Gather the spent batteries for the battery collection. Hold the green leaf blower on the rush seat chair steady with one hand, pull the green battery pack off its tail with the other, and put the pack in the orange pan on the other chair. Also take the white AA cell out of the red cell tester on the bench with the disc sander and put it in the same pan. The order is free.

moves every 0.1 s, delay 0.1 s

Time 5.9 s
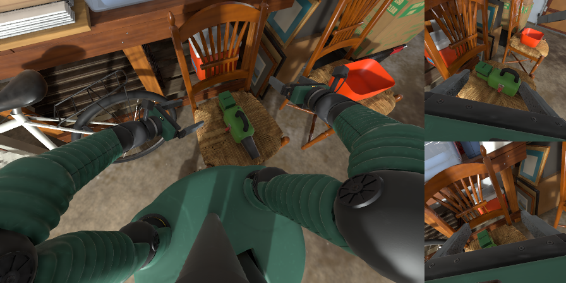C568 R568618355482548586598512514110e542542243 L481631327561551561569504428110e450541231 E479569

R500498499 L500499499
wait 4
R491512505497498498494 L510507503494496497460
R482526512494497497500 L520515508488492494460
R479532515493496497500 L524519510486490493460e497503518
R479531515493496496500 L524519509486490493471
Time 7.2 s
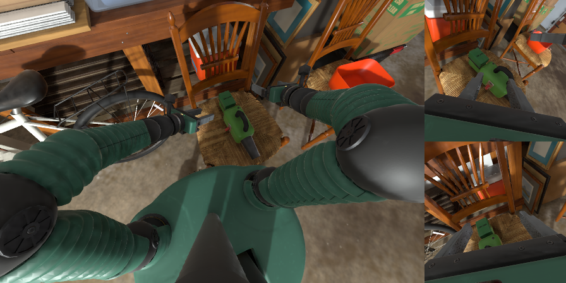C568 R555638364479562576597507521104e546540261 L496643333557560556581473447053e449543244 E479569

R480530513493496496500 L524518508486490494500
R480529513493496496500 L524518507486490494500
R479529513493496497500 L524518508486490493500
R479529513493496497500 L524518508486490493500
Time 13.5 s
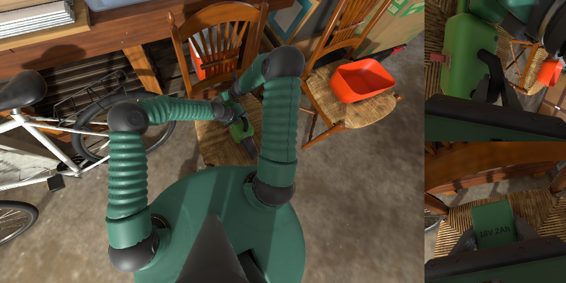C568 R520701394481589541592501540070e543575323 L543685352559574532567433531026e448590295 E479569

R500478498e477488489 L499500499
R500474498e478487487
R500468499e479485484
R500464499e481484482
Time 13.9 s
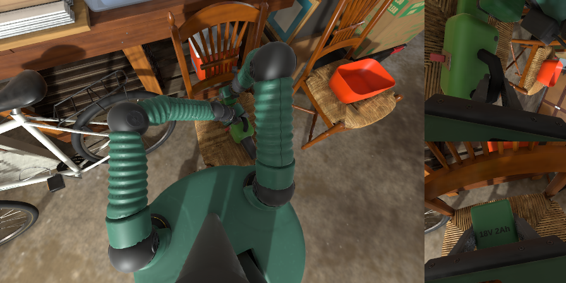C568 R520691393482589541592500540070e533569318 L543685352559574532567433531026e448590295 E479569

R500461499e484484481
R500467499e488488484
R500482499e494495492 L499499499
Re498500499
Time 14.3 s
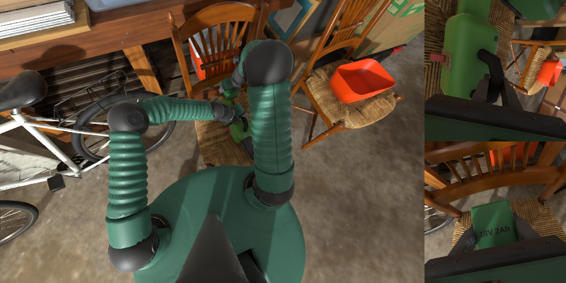C568 R520678393482589541592500540070e527562310 L543685352559574532567433531026e448590295 E479569

R499498500
hold
R498496497 L499499499501500501528
R496494494501499500500
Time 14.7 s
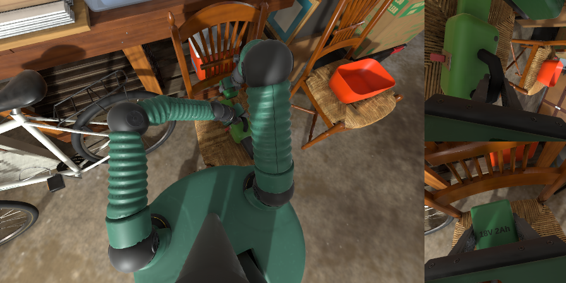C568 R520678393482589541592500540070e527562309 L543685352559574532567433531026e448590295 E479569

R494492492501498501500 L497495497
R494491492501498501500 L490485493500500500500
R493491491501498501500 L481477490
R493492491501498500500 L472473487501500501500
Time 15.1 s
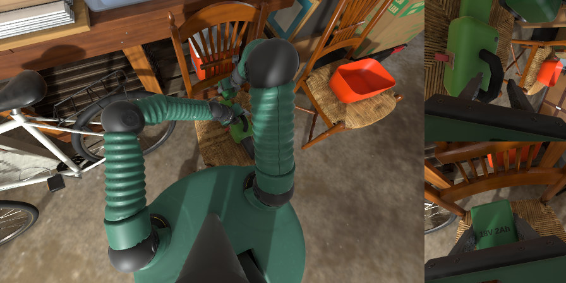C568 R518676390480589542591500542070e527559307 L540681350559574532568433531054e447587293 E479569

R493492491501498500500 L464475486502501504500
R493491492501498501500 L456483488504502508500
R494491492501498501500 L449492490506503511500
R494492491501498501500 L447496491507503512500
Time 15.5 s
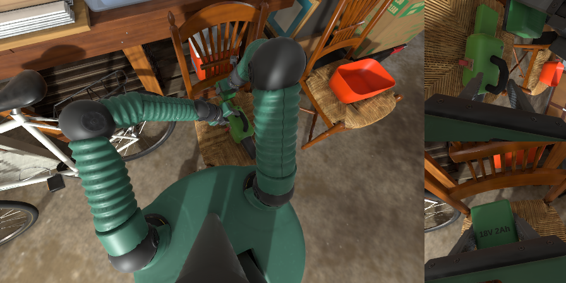C568 R515673387478588543589501545070e529557304 L523673345553577535574438526054e437575285 E479569

R493492491501498500500 L447496492507502512500
R494492491501498500500 L447497492507502512500
R494493492501498501500 L450497492507502512500
R495493493 L457498493506502510500e515478478
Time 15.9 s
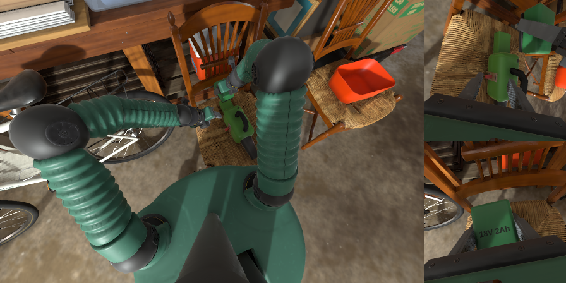C568 R512671384476587543588500547070e530554301 L500672343540581542584449518054e435563274 E479569

R496493494501499500500 L463499493504502509500e527480480
R495494493501498500500 L461499493504502509500e534481481
R494493492501498500500 L455496493506502511500e528484480
R493492492501498501500 L449495493508502512500e518488482
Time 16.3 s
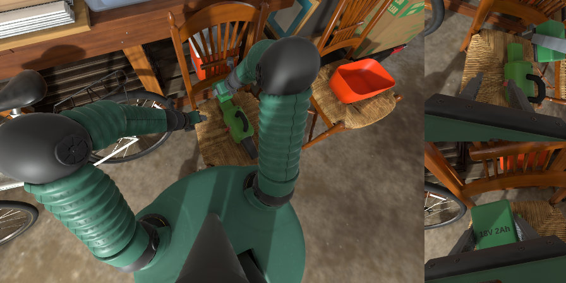C568 R510669382475586544587500549070e531553298 L483671340531583547591460511054e445553264 E479569

R493492491501498501500 L446496492508502512500
R494492491 L446496493507502512500
R493492491501498500500 L447495493507501513500
R493492491501498500500 L447495493507501513500
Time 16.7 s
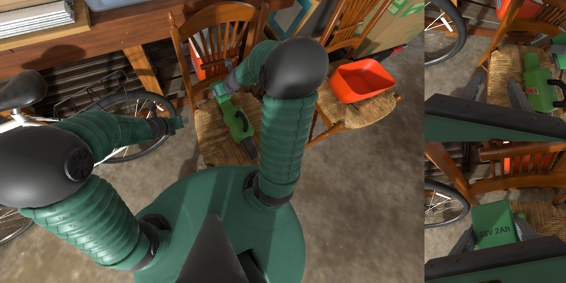C568 R507667379473585544586500551070e532551295 L460670338518581556597475504054e450549257 E479569

R494492492501498501500 L447495493507502512500
R493492492501498501500 L446496492507502512500
R494492491501498501500 L447495493507502512500
R495493492501498500500 L457495494506501510500
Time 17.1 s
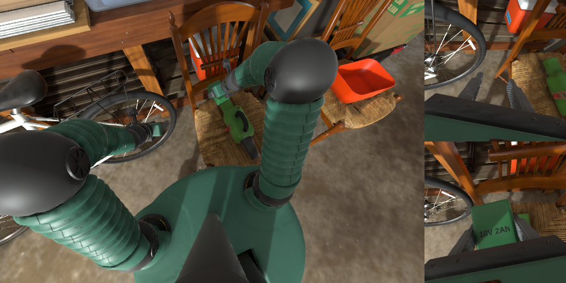C568 R505664375471584545584500554070e533549292 L437668335506577564600493500054e450548255 E479569

R497496496501499500500 L478497496503500506500
R499498498 L494498499501500502500
hold
hold
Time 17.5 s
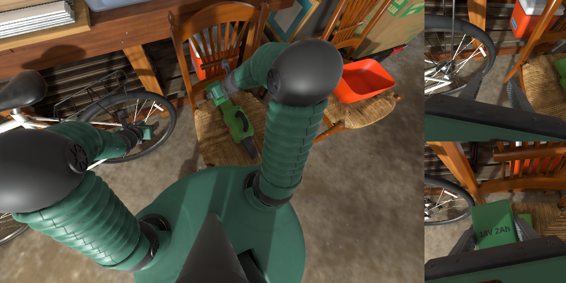C568 R504663374470584545583500555070e533548291 L428667334501574567600500499054e449548256 E479569

B497500500
B487499500
L501498498 B474498501
B461498501
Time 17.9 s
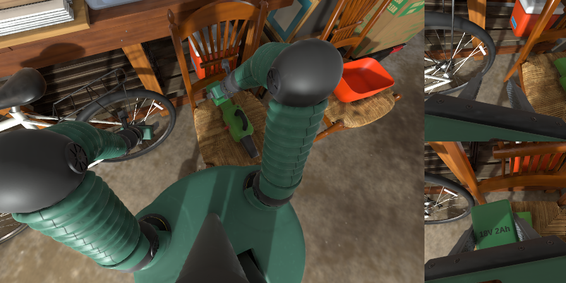C569 R504664373470584545583500555070e534548291 L429668333501575566600500499054e449548256 E479569

B450498501
B444497501
B443497501
B447497501
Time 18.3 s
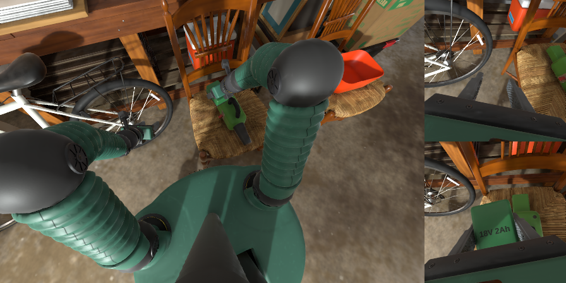C568 R504663374470584545583500555070e532548294 L429667334501574567600500499054e448548259 E479569

B454497501
B464498500
B477499500
B491499500
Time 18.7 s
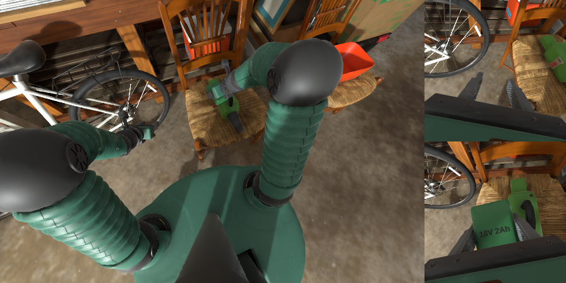C568 R503663375470584546583500555070e532548293 L428667334501574567600500499054e448548258 E479569

B499496499
B502490497
B502483496
B503477494
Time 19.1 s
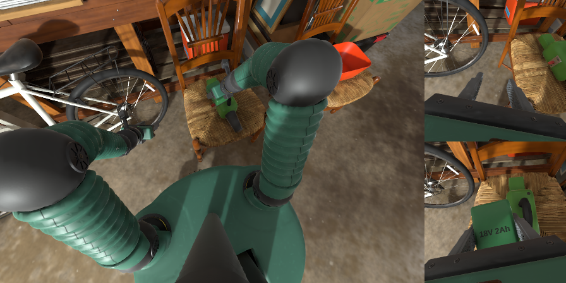C568 R504663375471584545583500555070e534548291 L429668334501574567600500499054e450548256 E479569

B503471492
B504465491
B505459490
B505454488
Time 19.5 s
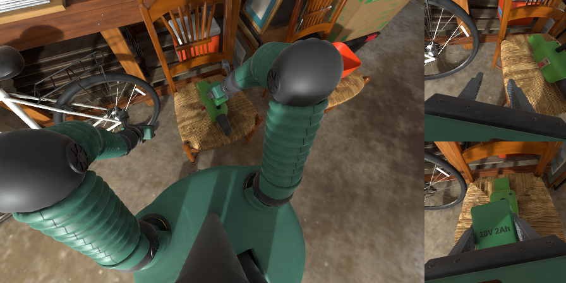C568 R504663375470584545584500555070e532548290 L429668334501574567600500499054e448548255 E479569

B505449486
B505445485
B506441485
B506438484
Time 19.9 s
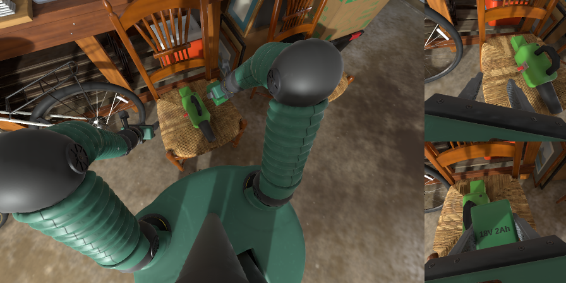C568 R504663374470584545583500555070e531548290 L429668334501574567600500499054e447548255 E479569

B506435483
B506432482
B507431481
B507430481
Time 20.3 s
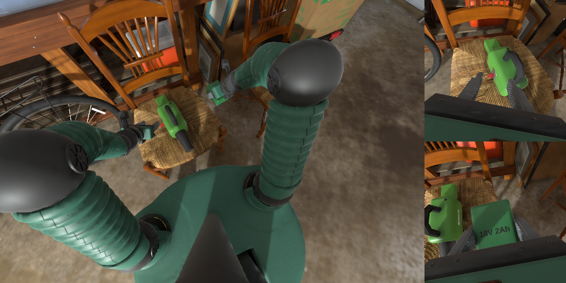C568 R504663374470584545583500555070e530548289 L429668334501574567600500499054e446548254 E479569

B507430482
B507430482
B506431482
B506432482
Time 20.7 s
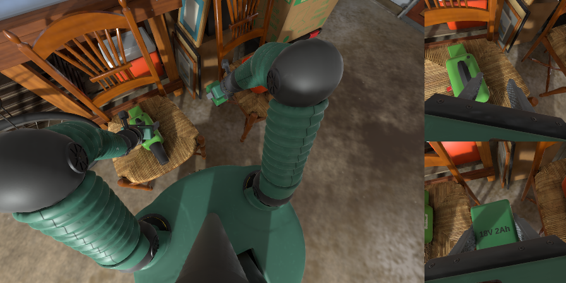C568 R504663374470584545583500555070e530548289 L429668334501574567600500499054e446548254 E479569

B506435482
B506438483
B506441485
B506444486
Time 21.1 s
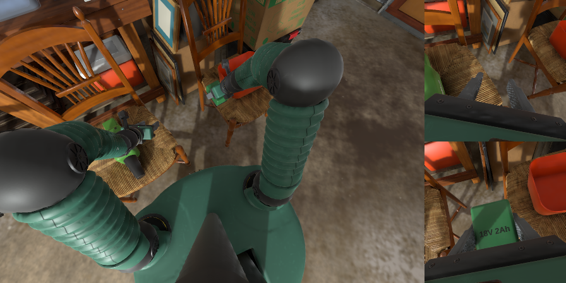C568 R503663374470584545583500555070e530548289 L428667334501575567600500499054e446548254 E479569

B505449486
B504454487
B504459489
B504465491
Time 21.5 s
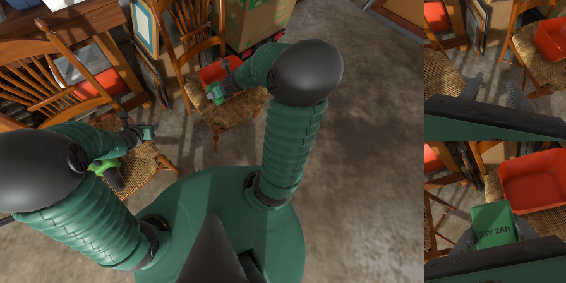C568 R503663374470584545583500555070e530548289 L428667333501575567600500499054e446548255 E479569

B503471492
B502477494
B502483496
B501489497
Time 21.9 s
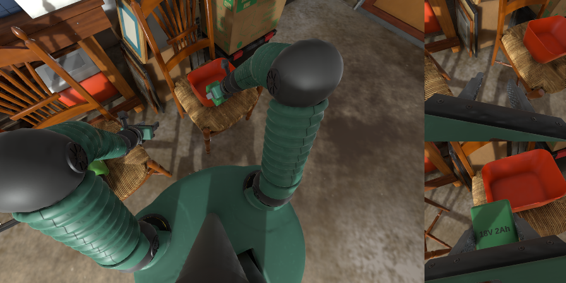C568 R503663374470584545583500555070e531548290 L428667333501575567600500499054e447548255 E479569

B502495498
B509497490
B522492475
B535486460
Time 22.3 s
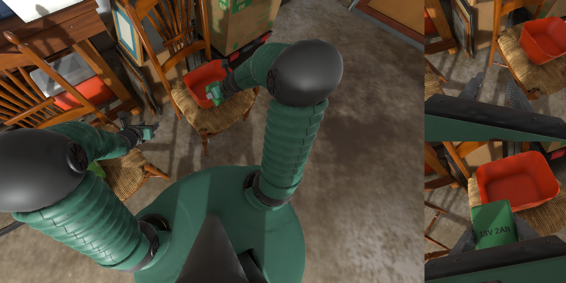C568 R503663375470584546583500555070e533548291 L428667334501574567600500499054e449548256 E479569

B543481450
B545480447
B541483452
B532488463
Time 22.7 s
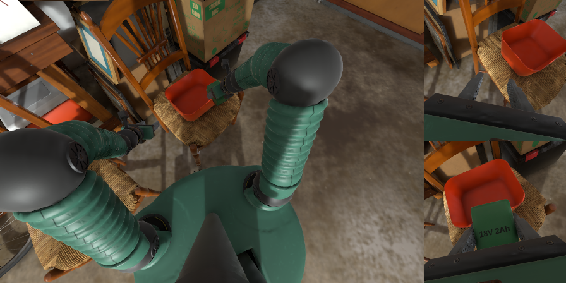C568 R504664374470584545584500555070e533548288 L429668334501575567600500499054e449548252 E479569

B518493479
hold
hold
hold
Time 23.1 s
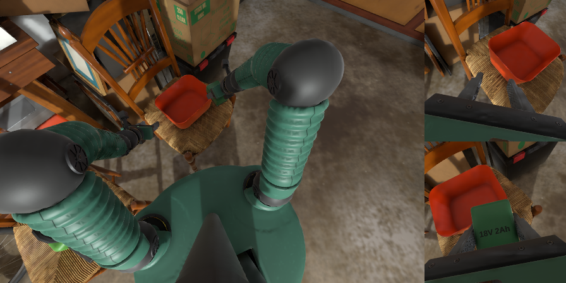C568 R503663374470584545583500555070e533548290 L428667333501575567600500499054e448548256 E479569

hold
hold
hold
hold
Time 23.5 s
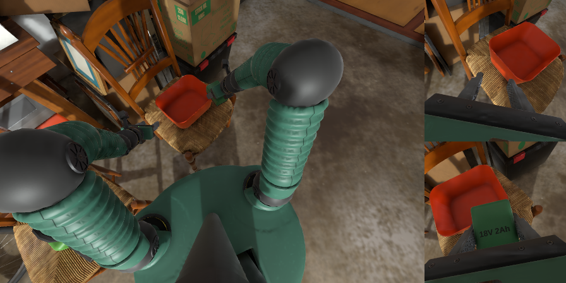C568 R504663374470584545583500555070e533548291 L428668334501574567600500499054e449548256 E479569

hold
hold
R479505502499499499500
R458513504498497499500
R449517506498496498500
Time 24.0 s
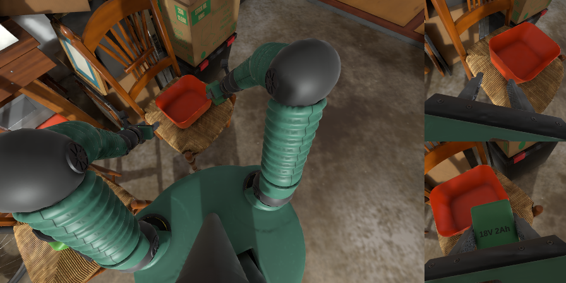C568 R500664375470584544583500556070e531549292 L428667334501574567600500499054e449548257 E479569

R449515505498496498500
R450515505498497498500
R450516505499496498500
R451519506499496498500
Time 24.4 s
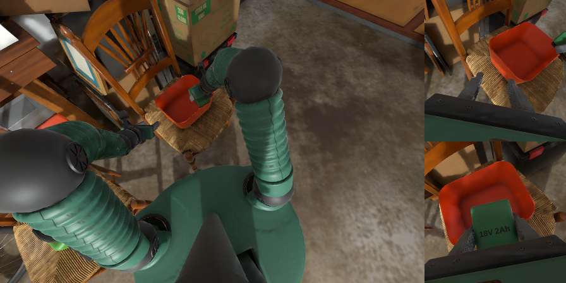C568 R479673377470587539580500560070e515557298 L428667334501574567600500499054e449548256 E479569

R454523507498496498500
R458528508499497499500
R464533509500498500500
R473539509
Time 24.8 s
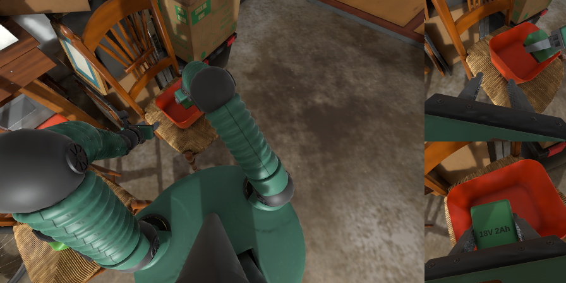C568 R459684381471589535576500565070e499571302 L429668334501574567600500499054e450548256 E479569

R482544510
R490544509
R494539507
R497531504
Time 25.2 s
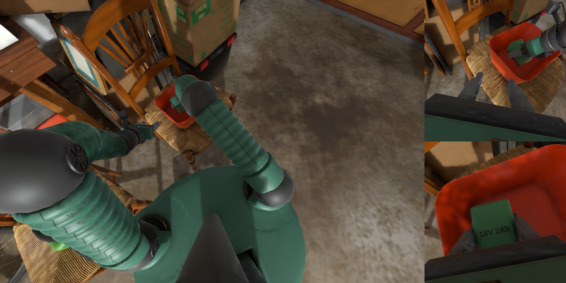C568 R450704385471589534576500565070e493588309 L429668334501574567600500499054e450548256 E479569

R499523502
R500516500
R501512500
R501508500
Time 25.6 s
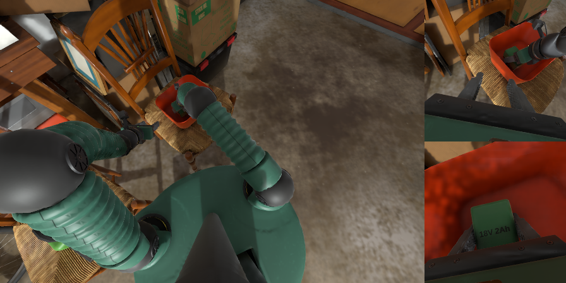C568 R449716386471589535576500565070e493598313 L429668334501574567600500499054e450548256 E479569

R501506499
R501502499
hold
hold
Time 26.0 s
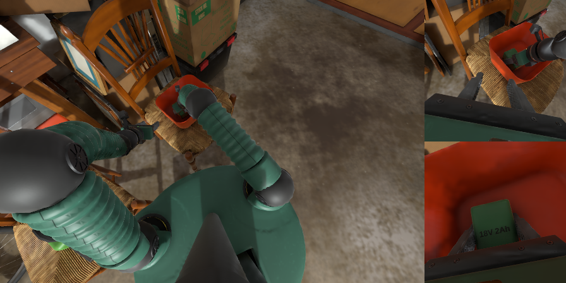C568 R449719386470589534576500565070e493601315 L429667334501574567600500499054e449548256 E479569

R501498499500500500500
hold
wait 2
R500499500500500500522
hold
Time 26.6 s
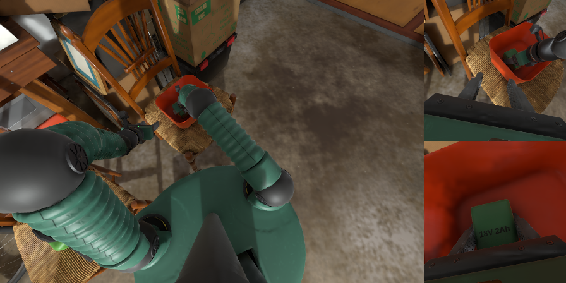C568 R449719386470589534576500565070e493600315 L429668334501574567600500499054e449548256 E479569

hold
hold
hold
hold
R501494499
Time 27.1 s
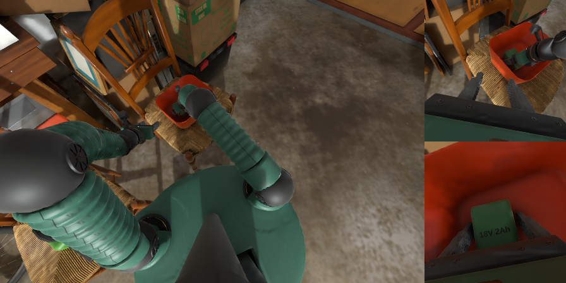C568 R449719386470589534576500565092e493601315 L429668334501574567600500499054e449548256 E479569

R502484498
R503473497
R505463495
R506455493
